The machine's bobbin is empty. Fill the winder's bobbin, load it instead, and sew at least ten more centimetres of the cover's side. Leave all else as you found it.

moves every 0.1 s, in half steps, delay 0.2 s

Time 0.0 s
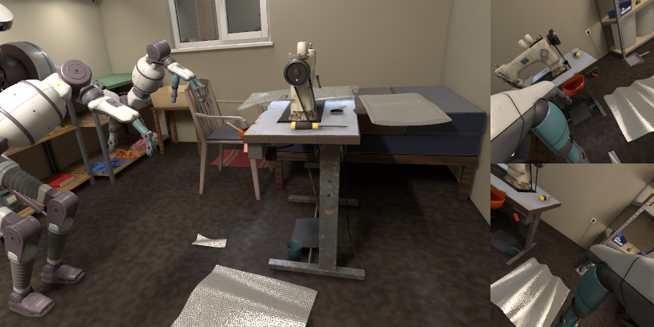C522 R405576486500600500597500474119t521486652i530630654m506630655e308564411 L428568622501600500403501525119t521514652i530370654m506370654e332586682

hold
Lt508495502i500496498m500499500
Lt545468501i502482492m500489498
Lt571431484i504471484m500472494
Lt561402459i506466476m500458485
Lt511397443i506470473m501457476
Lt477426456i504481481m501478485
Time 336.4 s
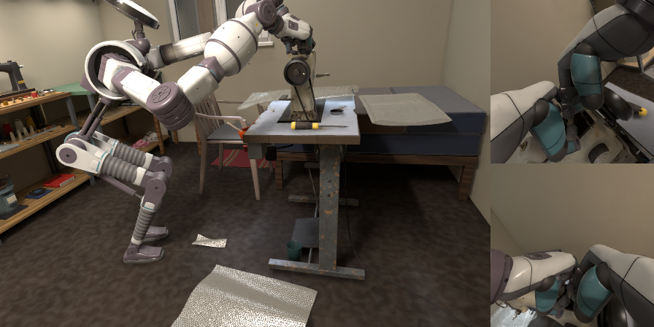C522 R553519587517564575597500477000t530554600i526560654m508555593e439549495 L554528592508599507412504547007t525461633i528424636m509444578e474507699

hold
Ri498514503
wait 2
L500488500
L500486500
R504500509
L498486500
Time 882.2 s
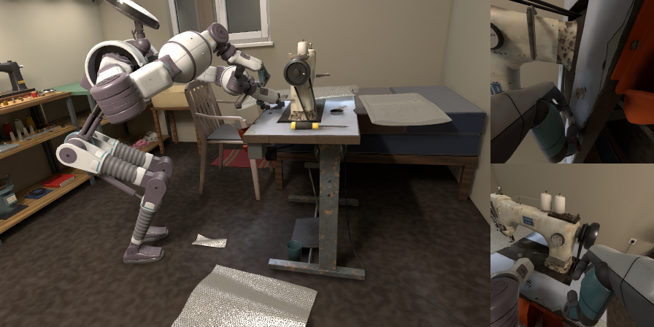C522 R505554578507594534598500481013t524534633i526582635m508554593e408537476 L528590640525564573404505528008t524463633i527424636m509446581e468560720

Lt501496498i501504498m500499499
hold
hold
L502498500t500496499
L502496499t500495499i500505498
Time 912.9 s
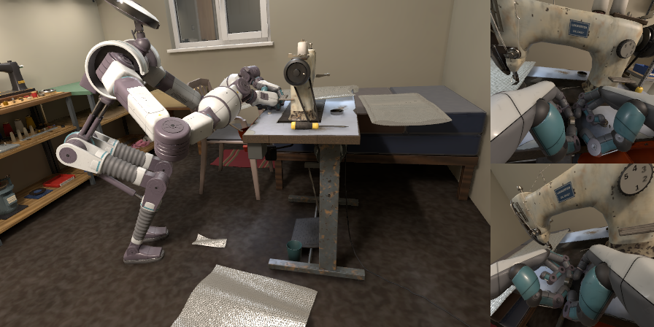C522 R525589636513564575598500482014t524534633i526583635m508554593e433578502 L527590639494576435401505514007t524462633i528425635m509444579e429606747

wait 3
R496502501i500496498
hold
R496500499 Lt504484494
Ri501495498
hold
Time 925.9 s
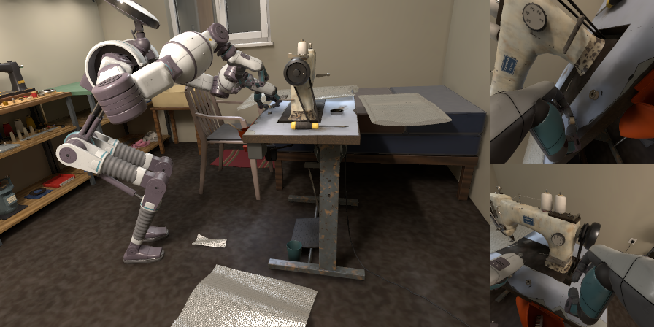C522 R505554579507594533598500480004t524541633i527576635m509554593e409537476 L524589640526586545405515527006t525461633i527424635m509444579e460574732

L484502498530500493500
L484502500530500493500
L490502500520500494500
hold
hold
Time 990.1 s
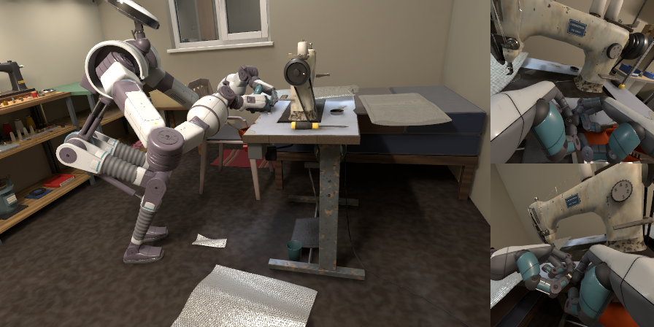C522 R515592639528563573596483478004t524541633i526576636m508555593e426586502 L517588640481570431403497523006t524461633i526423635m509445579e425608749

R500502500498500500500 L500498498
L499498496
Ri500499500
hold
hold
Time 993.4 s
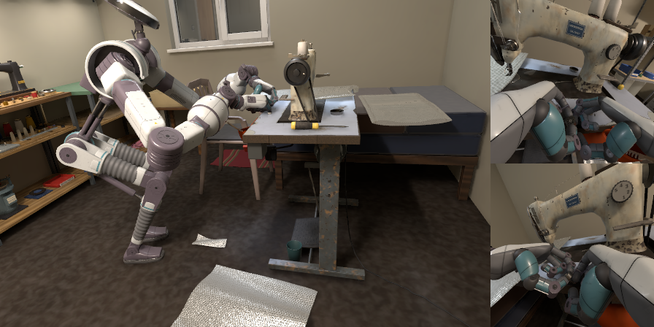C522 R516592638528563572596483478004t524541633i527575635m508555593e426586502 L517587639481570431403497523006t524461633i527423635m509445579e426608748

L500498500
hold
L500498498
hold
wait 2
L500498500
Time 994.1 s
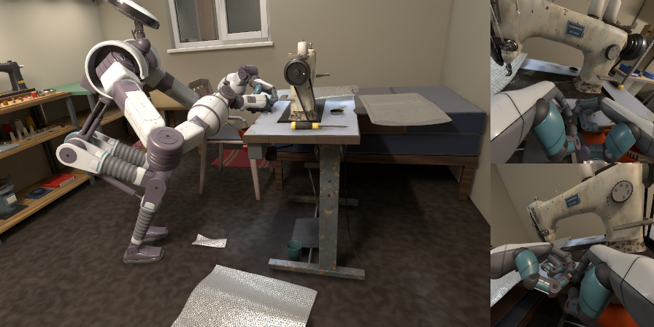C522 R516592638528563572596483478004t524541633i527575635m508555593e426586502 L517587639481570431403497523006t524461633i527423634m509445579e426608748

hold
L500498498
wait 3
L500498500
L499498498
hold
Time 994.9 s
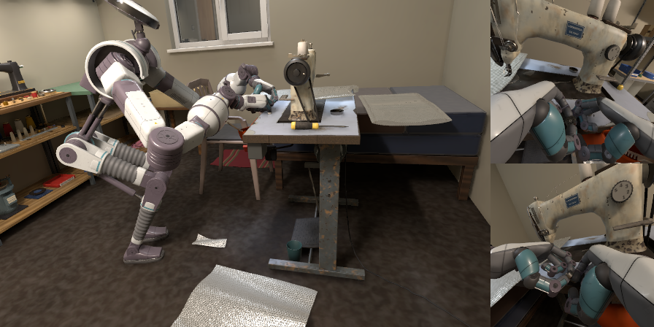C522 R516592638528563572596483478004t524541633i527575635m508555593e426586502 L517587639481570431403497523006t524461633i527423634m509445579e426608748

hold
hold
R500498500 L502498500
R502496500 L502496500
R502496499 L502494499
R502496499 L502494499
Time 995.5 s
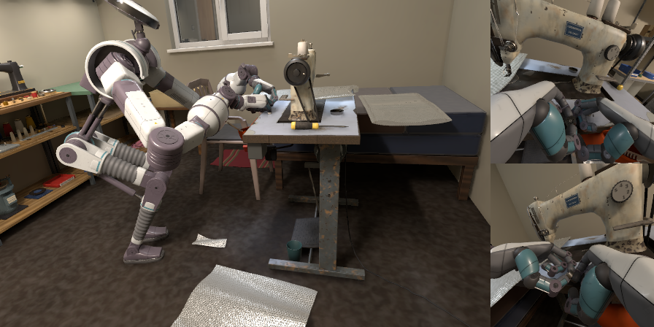C522 R516592638528563572596483478004t524541633i526575635m508555593e426586502 L517586638481570431403497523007t524461633i527423634m509445579e426608748

Ri500500501
hold
Ri500499500
hold
hold
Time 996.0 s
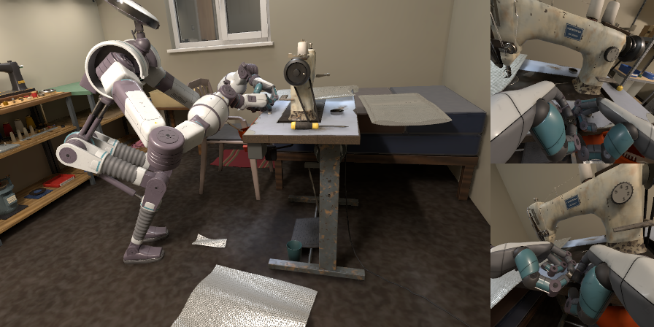C522 R516591638528563572596483478004t524541633i526576636m508555593e427585502 L517585638481570431403497523007t524461633i527423634m509445579e427607748

R502500500 L504500499
R506500499 L509500498
R509500498i500499499 L511498498
R509500496 L509500498
R509500498 L509500498
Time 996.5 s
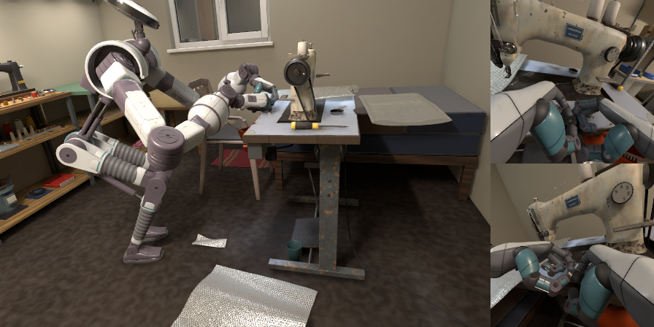C522 R517591638528563572596483478004t524541633i526576636m508555593e427585502 L518585638481570431403497523007t525461633i527423634m509445579e428607747

R509498498i500499499 L509500496
hold
R502500499
hold
hold
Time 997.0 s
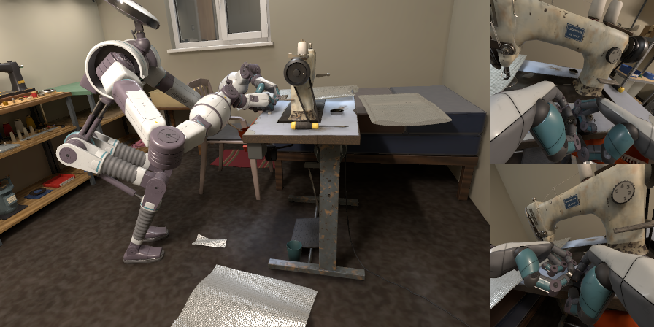C522 R519591637528563572596483478004t524541633i527576635m508555593e427585502 L520585638481570431403497523007t525461633i527423634m509445579e429607746

hold
R502500499i500499500 L504500499
R507500498 L507500498
R509498498e504492499 L509498498
R509498498e504492499 L511498498
R509498498e502494499 L511498498
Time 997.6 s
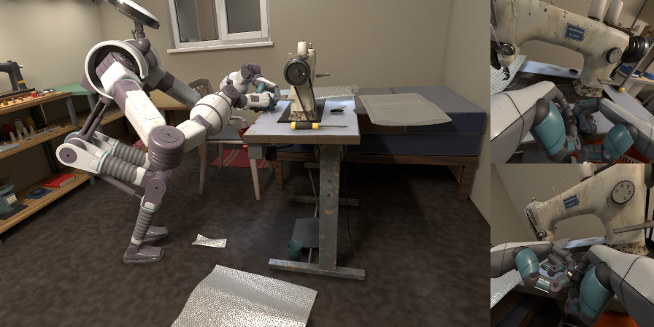C522 R520591637528563572596483478004t524541633i527575635m508555593e428584502 L521585637481570431403497523007t525461633i527423634m509445579e429607746

R507502498e502500500 L509500498
Ri500498500 L507500498
hold
R500500500
hold
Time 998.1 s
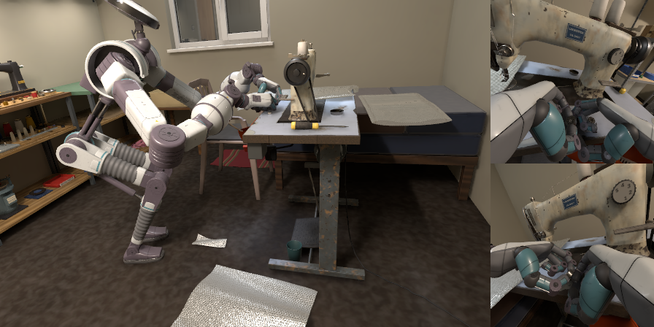C522 R521591636528563572596483478004t524541633i526575636m508555593e428584502 L523585637481570431403497523007t525461633i527423634m509445579e431606745

Ri500499500
R502500500
R506500499 L504500499
R509500498 L509500498
R509500496i500499499 L511498496
R509500496 L509498496
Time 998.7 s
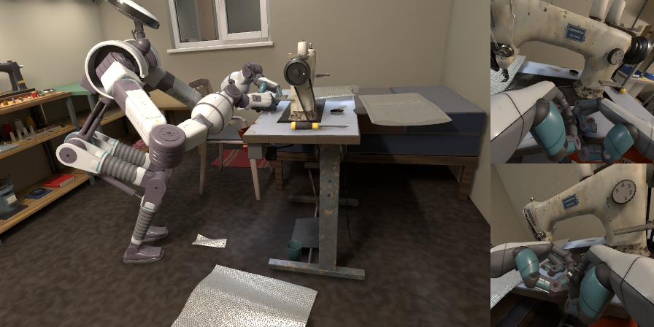C522 R522591636528563572596483478004t524541633i526575636m508555593e428584502 L523585637481570431403497523007t525461633i527423634m509445579e431606744

R509500498 L509500498
R506500499 L507500498
L504500499
hold
hold
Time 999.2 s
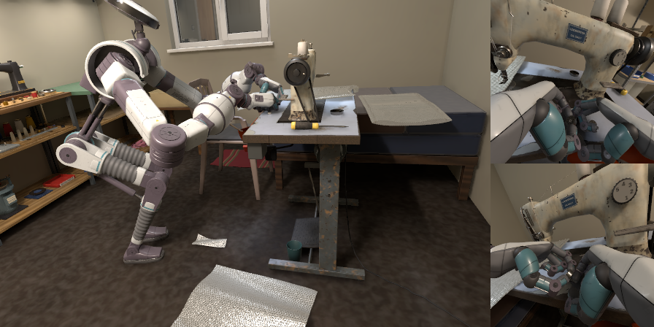C522 R524591636527563572596483478004t524541633i527575635m508555593e429583502 L525585636481570431403497523007t525461633i527423634m509445579e432605743

R500500500t500502500
Rt500501500
R502498499t501503499i501496499m500500498
Rt501505498i501494498m500499496
hold
R500500500t500499501i500501501m500500502
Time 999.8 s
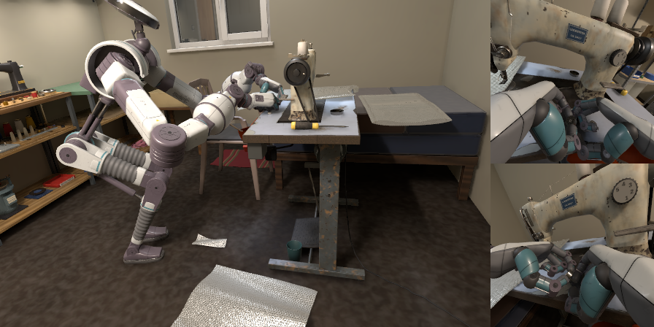C522 R524590635528563572596483478000t525544632i527573635m509554591e429583502 L525585636481570431403497523007t525461633i527423634m509445579e432605743

Rt499497502
Ri499502501
hold
hold
Rt500501500
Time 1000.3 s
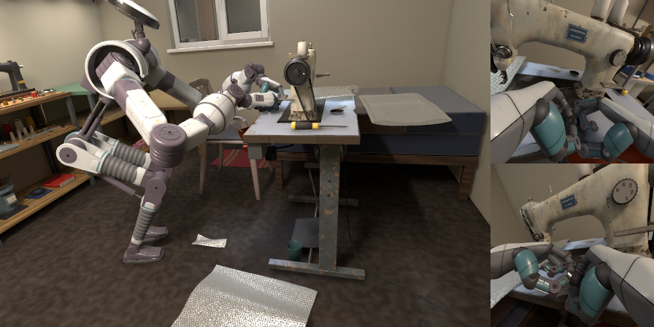C522 R524590635528563572596483478001t524543633i527574636m509554592e429583502 L525585636481570431403497523007t525461633i527423634m509445579e432605743

Rt500502499i500498499
Rt501504498i501496498m500500498
R502500500t500506498i501494497m500499496
Rt500506498i501493497
Rt500503499i501496498m500500496
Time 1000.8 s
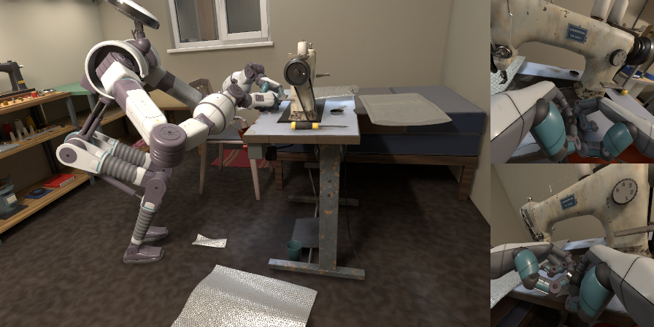C522 R525590635528563572596483478000t525547632i527572634m509554590e429583502 L525585636481570431403497523007t525461633i527423634m509445579e432605743

R500500500t500496502i500502502m500500499
Rt499495503m500500503
Ri499502502m500500506
hold
Rm500501502
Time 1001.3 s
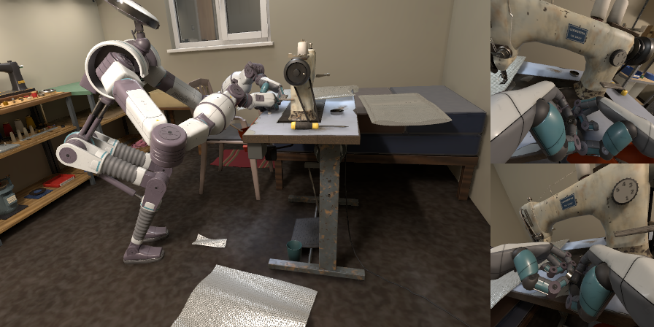C522 R525590635528563572596483478000t524545634i527572636m509554591e429583502 L525585636481570431403497523007t525461633i527423634m509445579e432605743

hold
Rt500500499i500499499
Ri500498499
hold
R499500498
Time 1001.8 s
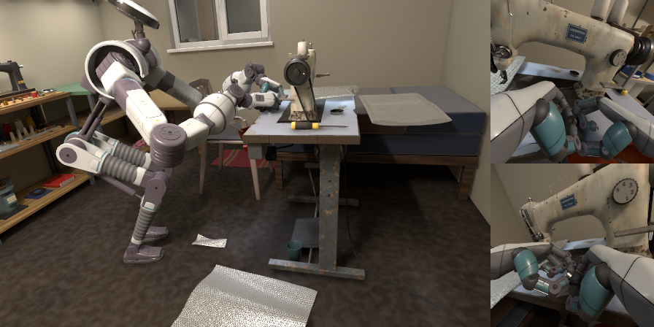C522 R525590635528563572596483478000t524545633i527572636m509554593e429583502 L525585636481570431403497523007t525461633i527423634m509445579e432605743

R499498498i500498499
hold
R498498500
R499498498
R499498498
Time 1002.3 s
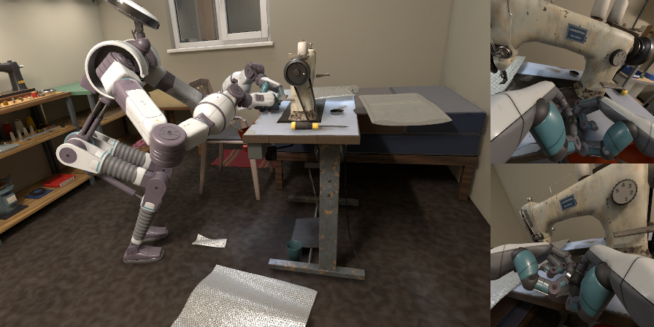C522 R525590635528563572596483478000t524545633i527572636m509554593e429583502 L525585636481570431403497523007t525461633i527423634m509445579e432605743

Ri500498499
hold
Lt501490496i501508497
hold
hold
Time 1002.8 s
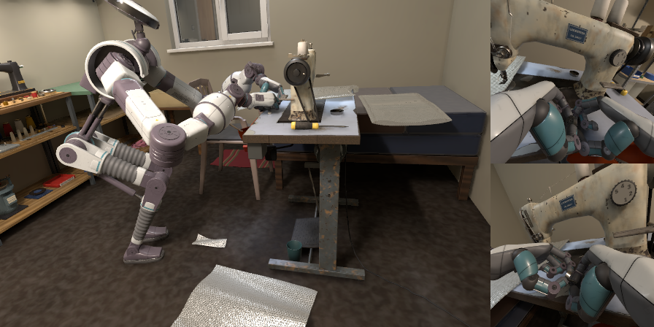C522 R525590635528563572596483478000t524545633i527572636m509554593e429583502 L525585636481570431403497523006t525461633i527423634m509445579e432605743

Rt500503500i500499499
Rt500504501
R502498499t500504500i500499500
Rt500504500i500499500
R504498499t500500499i500498499
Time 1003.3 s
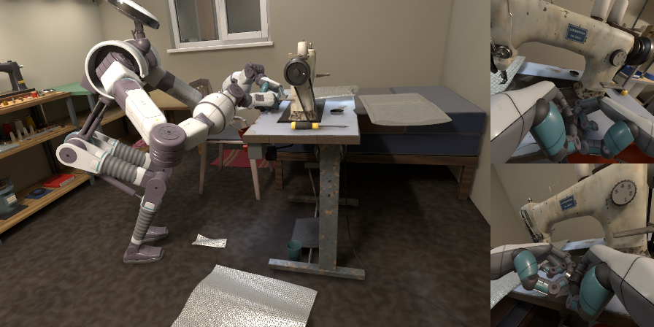C522 R525590635528563572596483478000t524548633i527572635m509554593e429583502 L525585636481570431403497523006t525461633i526423635m509445579e432605743

Rt501502498i501495498m500500497
Rt501505496i501492496m500499496
Rt502507496i502492495m500500496
R500500500t501507497i501492496m500500496
Ri501493497m500500496 L500500500500500502500
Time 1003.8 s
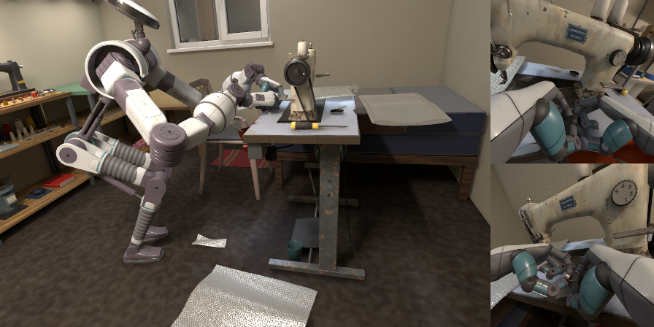C522 R525590635528563572596483478000t524551631i528568634m509554589e429583502 L525585636481570431403497523006t525461633i526423635m509445579e432605743

Rt501504499i501495498m500500496
Rt501506498i501494497m500500496
Ri501493497m500500496
Rt501506497m500500496
Rt501507497
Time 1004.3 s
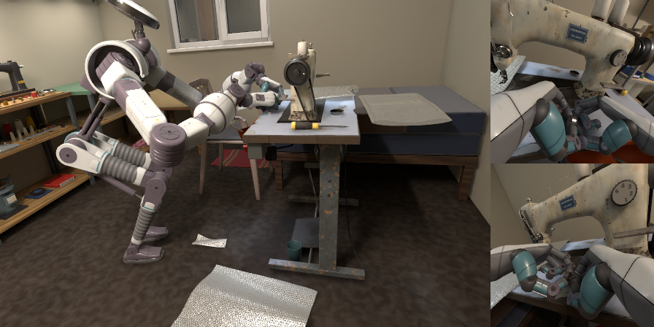C522 R525590635528563572596483478000t524553632i528567635m509554582e429583502 L525585636481569431403496523006t525461633i526423635m509445579e432605743

Rm500501498
Rt501505498i501494497m500501497
Rt501500500i501499499m500501497
R499500498t500498501i500501500m500501500
R497500497m500500504
Rt500499500m500499505
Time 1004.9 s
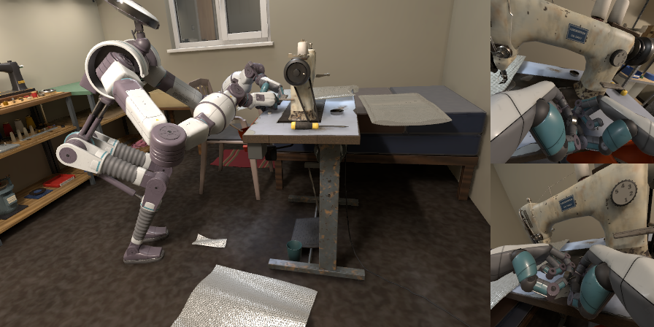C522 R525590635528563572596483478000t524551632i528568635m509556578e429583502 L525585636481569430403496523006t525461633i526423635m509445579e432605743

R496500499t501500499i501498499m500499505
Rt501504498i501495498
Rt502508496i502492496m500501500
Rt501505498i501495497m500500496
Rt501500500i499500500
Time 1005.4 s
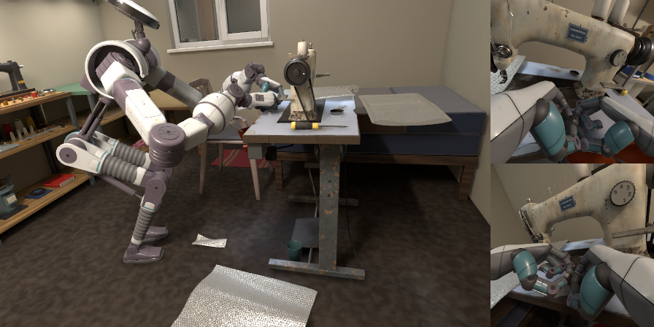C522 R524590634528563572596483478000t524551632i528567635m509555584e428583501 L525585636481569431403496523006t525461633i526423635m509445579e432605743

Rt500498500i499501500m500500497
Rt500499500i500501500m500500501
R499500498m500500503
R497500497t501503499i501498499m500500505
R497500497t501506498i501494497m500500502
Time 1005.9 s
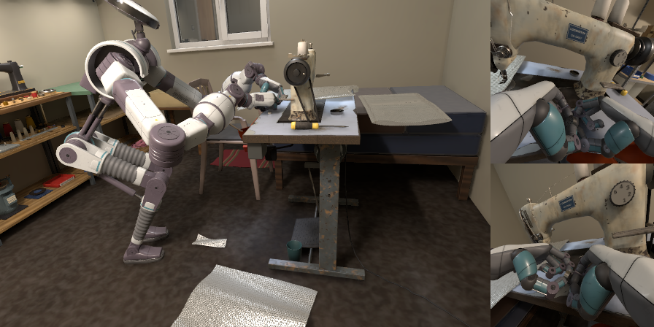C522 R524590634528563572596483478000t524550632i528568635m509555581e428583501 L525585636481569431403496523006t525461633i526423635m509445579e432605743

R496500499t501507497i501492496m500500498
Rt500502499i500497499m500500496
Rt500498501i499501501
Ri500502500m500500499
Ri500501500m500500502
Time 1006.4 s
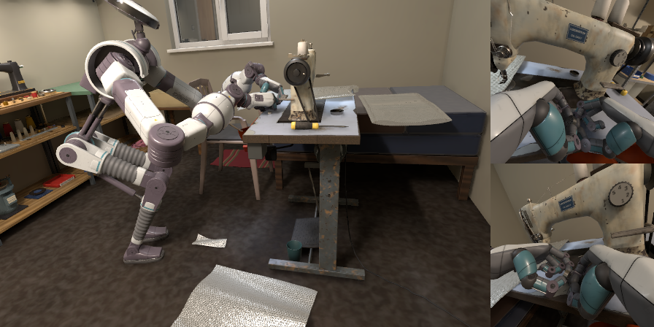C522 R524590634528563572596483478000t524551632i528568635m509555580e428582501 L525585636481569431403496523006t525461633i526423635m509445579e432605743

Rm500500504
R498500500t501504498i501496498
Rt501508496i501492496m500500501
R496500499i501493496m500500497
R496502499t500502499i500498499
Rt500498501i500502501m500500496
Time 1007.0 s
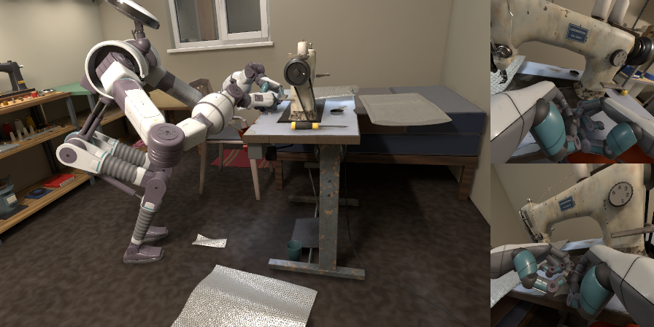C522 R523590634528563572596483478000t524552631i528567634m509555583e428582501 L525585636481569431403496523006t525461633i526423635m509445579e432605743

Rm500500499
Rm500500502
Rt501502499i500498499m500500504
Rt501505497i501495497 Li502509496
R496496493t501502498i501497498m500500503e496488491
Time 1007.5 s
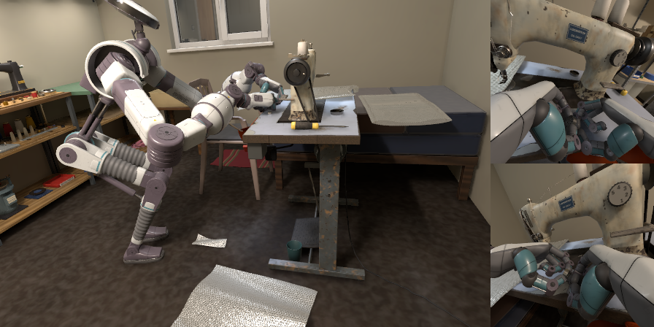C522 R523590634528563572596483478000t524550632i528569635m509555581e427583501 L525585636481569431403496523006t525461633i526423635m509445579e432605743

R491492479t500495500i500504500m500499505e487480478
R479484466t500489502i498509501m500500507e475472465
R469482458t500489502i498509502m500500507e465466459
R463476456e461458456
R461474456i499501500e457454455
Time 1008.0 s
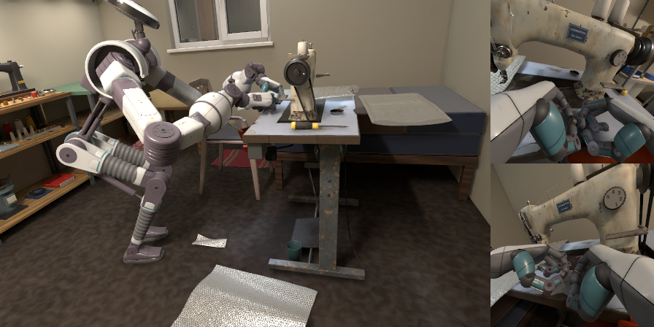C522 R520588629528563572596483478000t524544632i528574635m509554590e423577495 L525585636481569430403496523006t524461633i527423635m509445579e432605743

R464478463t500500501e462460460
R470482470e469466468
R483492484t500501500e482478481
R493496494
Rt500501500i500499500
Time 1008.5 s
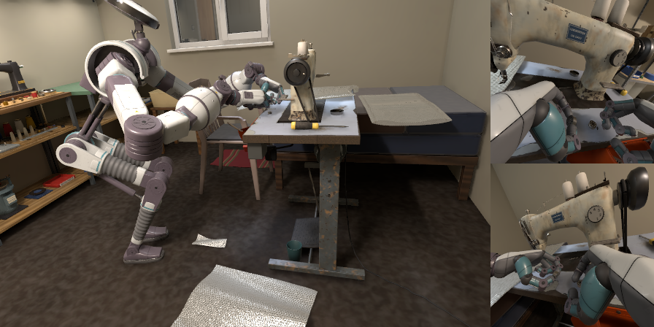C522 R511582619528563572596482478005t524540634i526576635m509554592e414568486 L525585636481569431403496523006t524461633i527423635m509445579e432605743

hold
hold
L498498500509500496500
L496498501518498492500
L494496501523498489500
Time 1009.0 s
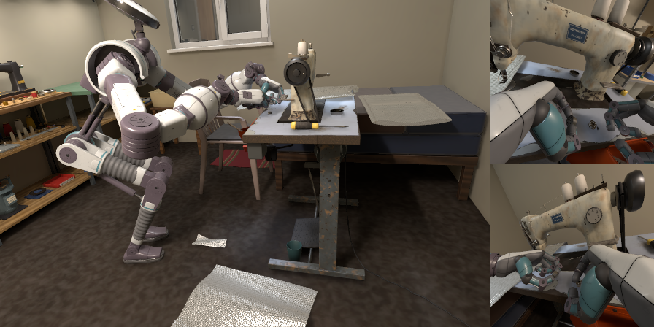C522 R511583619528563572596483478004t524541633i526576635m509554592e414568486 L525585636481569431403496523006t524461633i527423635m509445579e433605743

L492500500523500491500
L492500500523500491500
L494500501525498491500
L494500501525498491500
L492502498523500491500
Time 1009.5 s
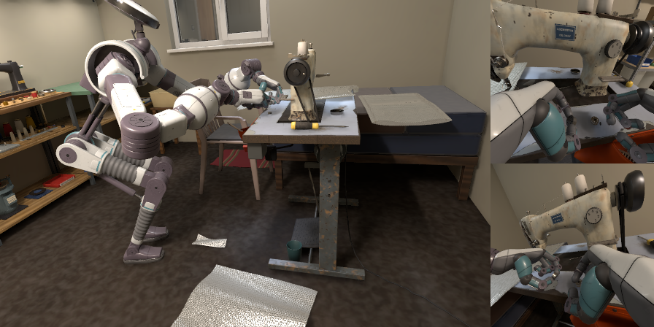C522 R511583619528563572596483478004t524541633i526576635m509554592e414568486 L524585637488583445402500522006t524461633i527423635m509445579e437599745

L492504498523500491500
L492506500525500491500
L494504499525500490500
L494506499523500491500e518476502
L492508498523498491500
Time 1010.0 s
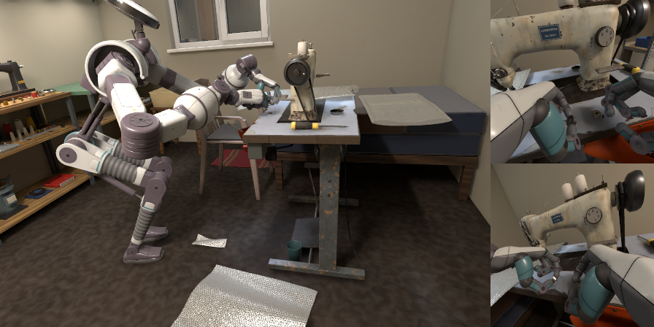C522 R511583619528563572596483478004t524541633i526576635m509554592e414568486 L522587637496594465402504521006t524461633i527423635m509445579e441594745

L492506500523498491500
L492508498523500491500
L494510499525500491500
L492514498525500491500
L492510498523498491500
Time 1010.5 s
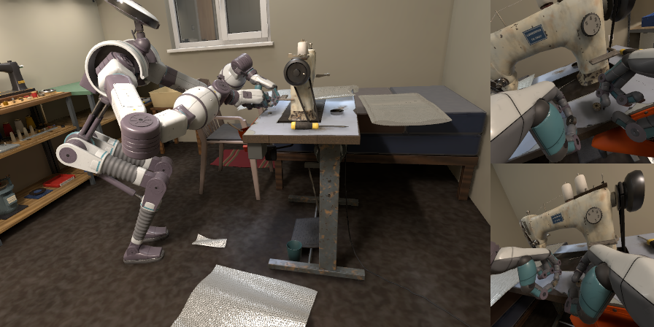C522 R511582619528563572596483478004t524541633i526576635m509554592e414568486 L521589638504598482403507521006t524461633i527423635m509445579e445590744

L494506499514500493500
hold
hold
hold
hold
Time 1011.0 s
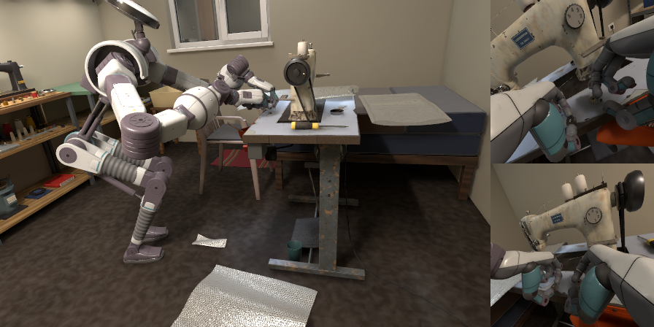C522 R511582619528563572596483478004t524541633i526576635m509554592e414568486 L520591638509599495403510522006t524461633i527423635m509445579e447588743

L500502500
hold
hold
hold
Lt501491497i501509495
L500502500
